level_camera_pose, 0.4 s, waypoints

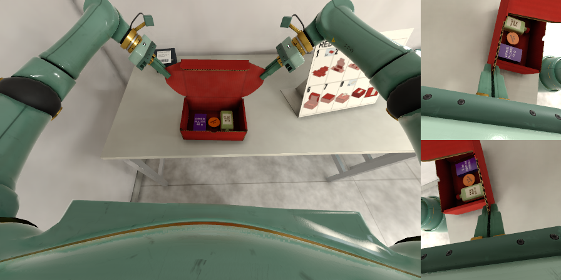R 198 344 464, -62 78 -2, 6 8 100, 2. L -163 344 472, 61 79 -6, 0 -7 -100, 2. Base. Camera 536, 0 88 48, 100 0 0
R550586366438578498506508600002 L459586368561579494500493400002 B500500500

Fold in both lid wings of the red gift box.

R547586357445579526546502589001 L461586359556580523541498409000
